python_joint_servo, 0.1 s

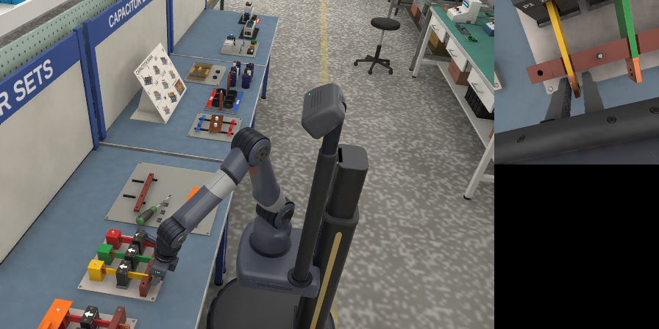R joints -50 30 88 -15 53 58, 403 334 848, 27 -1 -96, -1 -100 0, 18. Torso joints 361. Base. Camera 87 1188 1945, 6 -81 -58, -99 -13 8
arm.servo_j([-0.869, 0.520, 1.538, -0.263, 0.926, 1.017])
arm.gripper.move(0.018)
torso.move(0.361)
base.move(0.000, 0.000, 0.000)

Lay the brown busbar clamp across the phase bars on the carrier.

arm.servo_j([-0.868, 0.506, 1.526, -0.258, 0.951, 1.008])
